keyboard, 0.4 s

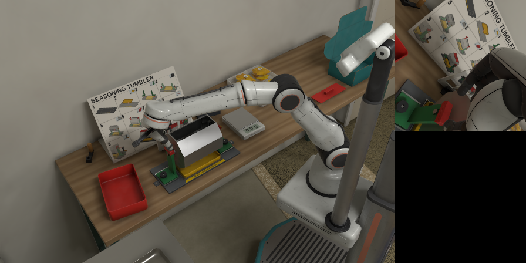R -196 1022 1113, 28 94 18, -55 1 83, 32, tips 22 29 176, 21 104 178, 9 62 105, -14 57 92, -31 57 83. Base. Camera 1218, -4 66 75, 100 7 0

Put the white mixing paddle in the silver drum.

> a36 r20 w14 little 0 -1 1
